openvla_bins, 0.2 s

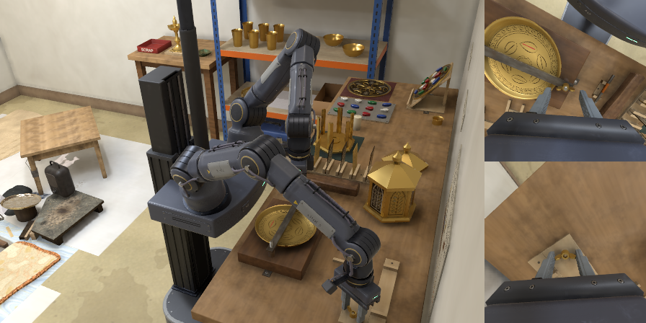R 282 380 1121, 6 83 55, -57 -42 70, 40. L 179 84 1407, 6 84 54, 10 -55 83, 55. Base. Camera 971, -6 -84 -54

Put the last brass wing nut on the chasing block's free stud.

126 119 124 128 129 128 71 128 128 128 128 128 128 128 128 128 128
